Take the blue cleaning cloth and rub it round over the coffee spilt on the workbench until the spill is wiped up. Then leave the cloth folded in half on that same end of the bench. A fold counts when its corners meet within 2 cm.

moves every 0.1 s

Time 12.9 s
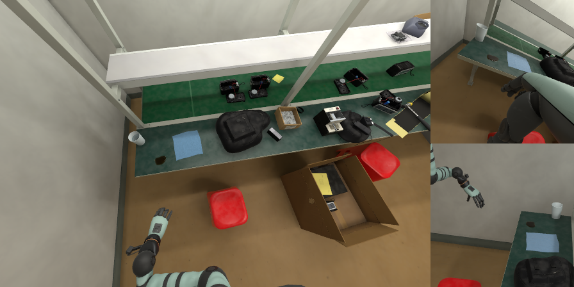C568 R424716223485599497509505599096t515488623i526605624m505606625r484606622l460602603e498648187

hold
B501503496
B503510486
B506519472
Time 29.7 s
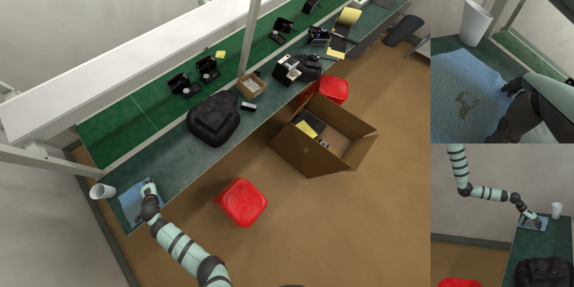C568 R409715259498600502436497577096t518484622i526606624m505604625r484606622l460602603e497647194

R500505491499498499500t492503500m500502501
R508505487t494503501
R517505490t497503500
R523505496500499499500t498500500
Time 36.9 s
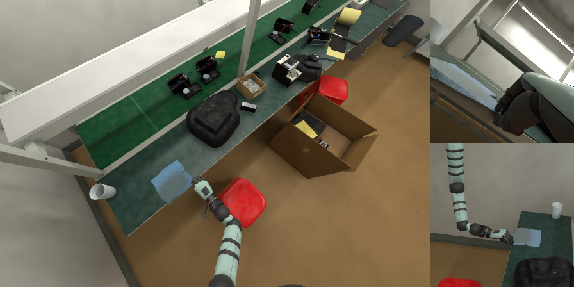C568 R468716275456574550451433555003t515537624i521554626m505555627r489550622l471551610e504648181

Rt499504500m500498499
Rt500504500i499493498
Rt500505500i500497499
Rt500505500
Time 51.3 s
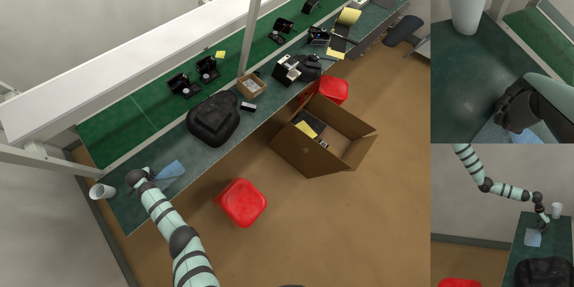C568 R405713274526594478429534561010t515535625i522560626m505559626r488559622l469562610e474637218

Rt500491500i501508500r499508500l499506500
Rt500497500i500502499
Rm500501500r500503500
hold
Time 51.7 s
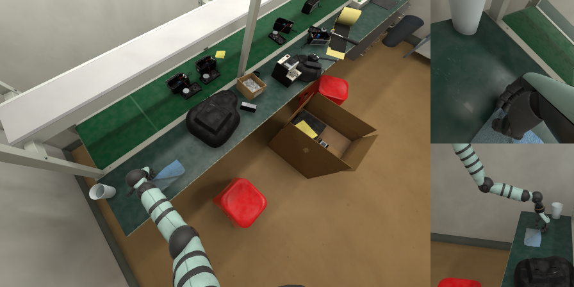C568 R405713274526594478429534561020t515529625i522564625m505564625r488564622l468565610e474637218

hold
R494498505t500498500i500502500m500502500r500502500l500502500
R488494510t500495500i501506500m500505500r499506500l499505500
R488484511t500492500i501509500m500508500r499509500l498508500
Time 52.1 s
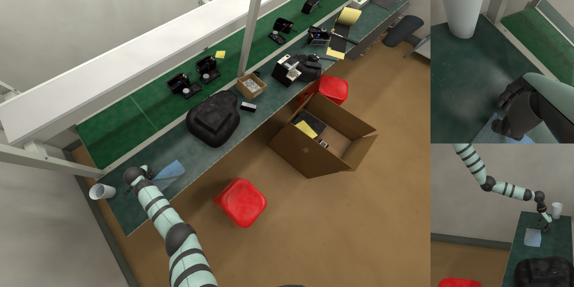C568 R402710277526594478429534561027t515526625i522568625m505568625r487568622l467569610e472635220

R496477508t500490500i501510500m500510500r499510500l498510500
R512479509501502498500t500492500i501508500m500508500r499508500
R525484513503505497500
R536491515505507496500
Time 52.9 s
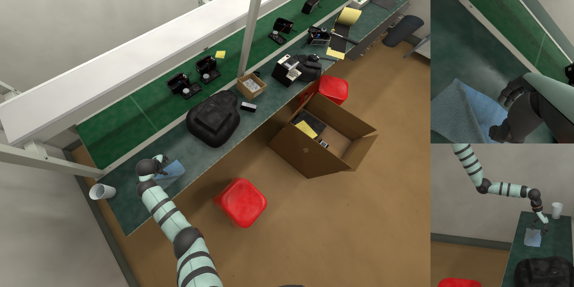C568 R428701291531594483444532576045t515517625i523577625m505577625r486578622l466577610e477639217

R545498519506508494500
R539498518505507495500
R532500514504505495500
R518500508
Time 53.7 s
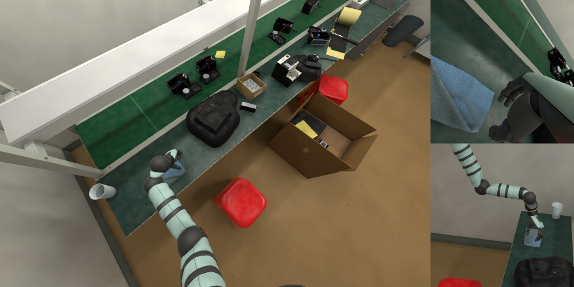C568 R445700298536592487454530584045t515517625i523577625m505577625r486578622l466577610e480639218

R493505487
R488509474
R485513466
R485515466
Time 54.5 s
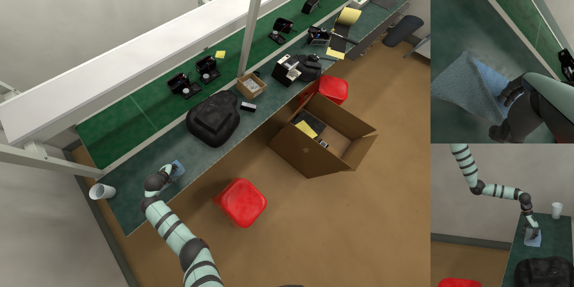C568 R437711281536592487454530584045t515517625i523577625m505577625r486578622l466577610e482643208

R499505506500500500500
R500502513
R501501516i500501500
R501500516i500502500
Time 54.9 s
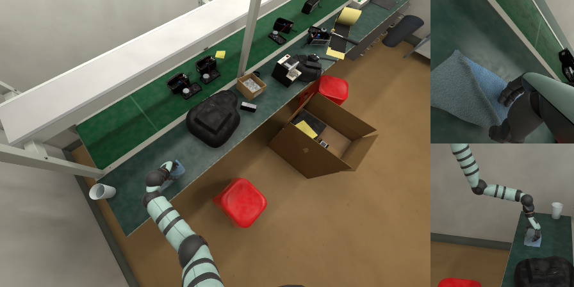C568 R437711286536592487454530583044t515517625i523575625m505577625r486578622l466577610e481642211

R501500516
R502500516i500503501
R503500515
R504500514i500503501
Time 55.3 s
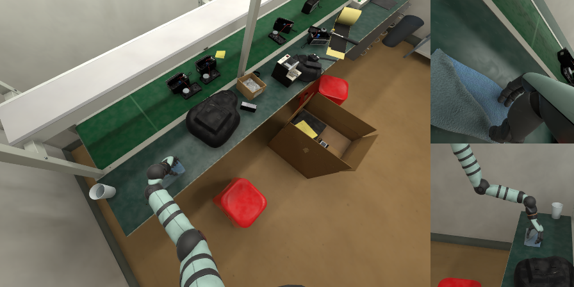C568 R438711293536592487454530583045t515517625i523576626m505577625r486578622l466577610e480640215

R505500513i500503500
R506501512
R507501512i500503500
R507500512
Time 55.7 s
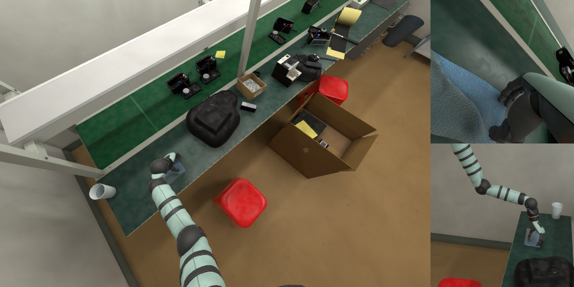C568 R440711298536592487454530584045t515517625i523576625m505577625r486578622l466577610e480639218

R508500512
R507500511i500503500
R506498509
R504495506
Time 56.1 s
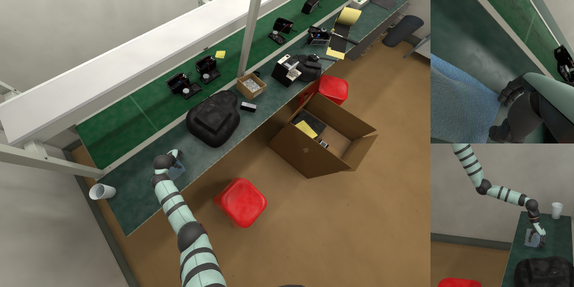C568 R443711302536592487454530583046t515516625i523579625m505577625r486578622l466577610e480638221

R502489503
R500484501i500499500
R499480500i500498500
R500479500
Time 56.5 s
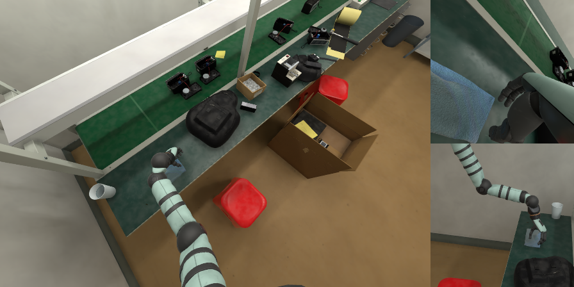C568 R443703303536592487454530584046t515516625i523578625m505577625r486578622l466577610e480638221

R500487500
hold
R500500500
hold
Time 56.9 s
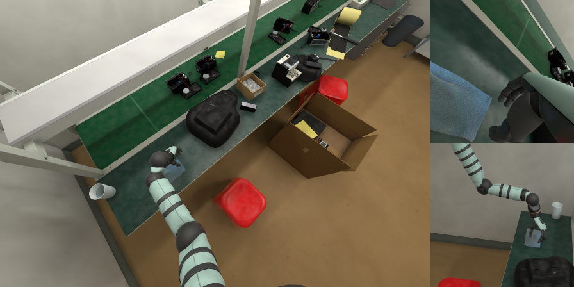C568 R443701303536592487454530584046t515516625i523578625m505577625r486578622l466577610e479638221

R501499499501500501500t500499500i500501500m500502500r500501500l500502500
R507495493503498505500t500495500i500504500m500505500r500505500l499505500
R515490486506496510500t500492500i501508500m500508500r499508500l499507500
R520487483508496512500t500489500i501510500m500510500r499510500l498510499
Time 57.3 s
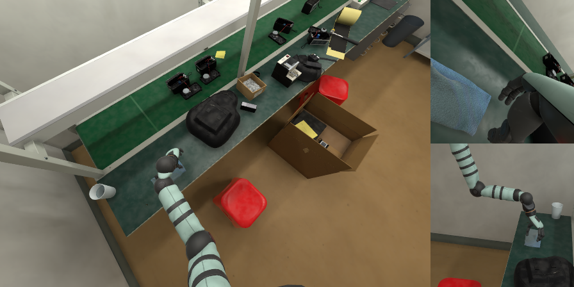C568 R447698300527596494448520583057t515511625i524583626m505583625r486584622l464584610e487642214

R520485483509496512500t500489500i501511500m500511500r499510500l498509498
R518485484509496512500t500488500i501511500m500511500r499511500l498509497
R518486483508495513500t500489500i501510500m500511500r499511500l498509497
R517487482508495513500t500489499i501509500m500511500r499510500l498509496
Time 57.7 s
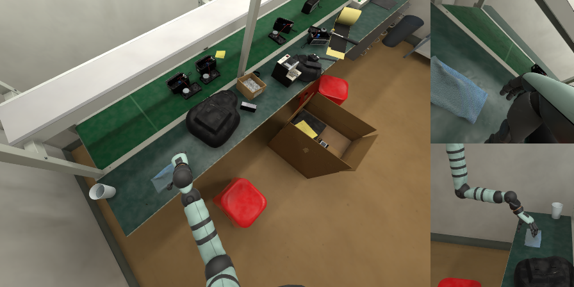C568 R455692293509599508441499581087t515496625i525598626m505598626r485598622l462596606e503648197

R518486482508495514500t500490498i501510499m500510500r499508500l498508496
R518486481508495514500r499507500
R519486482508495514500l500502499
R518487482508495514500
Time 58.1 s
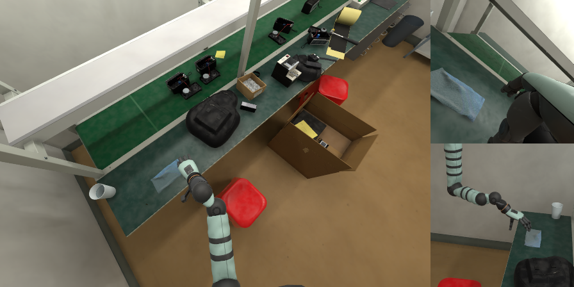C568 R461686287491598519438479575096t515488623i526604625m505606626r484606622l460602603e508648182

R517488483507496513500
R511492488505497509500
hold
R501500500
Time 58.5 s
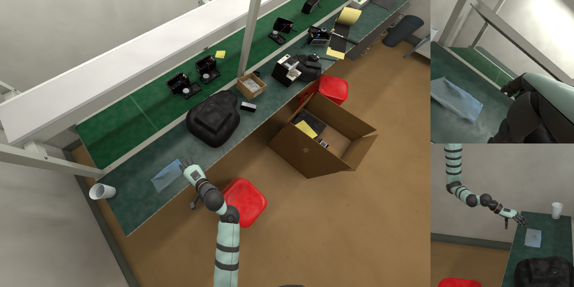C568 R465682282477594526438465570096t515488623i526604625m505606626r484607622l460602603e506647176

hold
hold
hold
hold
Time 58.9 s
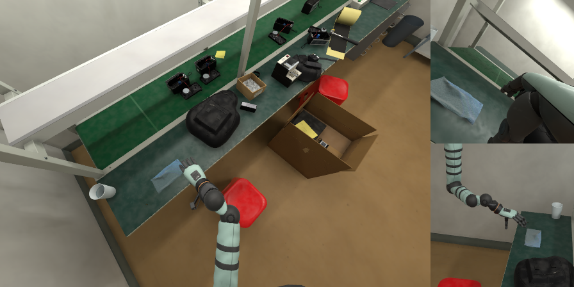C568 R465682282477594526438466570096t515488623i526604625m505606626r484607622l460602603e506647176

hold
hold
hold
hold
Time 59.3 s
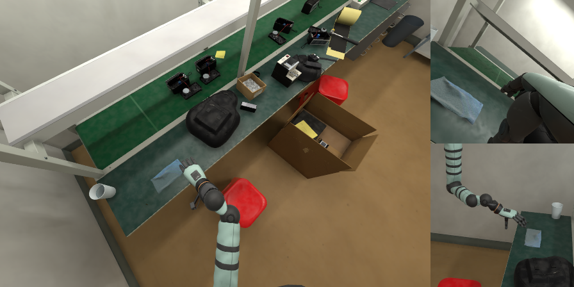C568 R465682282477594526438466571096t515488623i526604625m505606626r484607622l460602603e506647176

hold
hold
hold
hold
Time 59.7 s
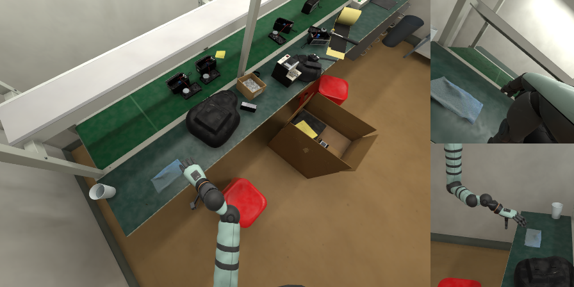C568 R465682282477594526438466571096t515488623i526604625m505606626r484607622l460602603e506647176

hold
hold
hold
hold
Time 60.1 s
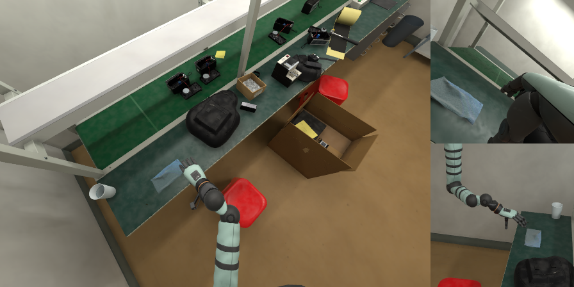C568 R465682282477594526438466571096t515488623i526604625m505606626r484607622l460602603e506647176

done
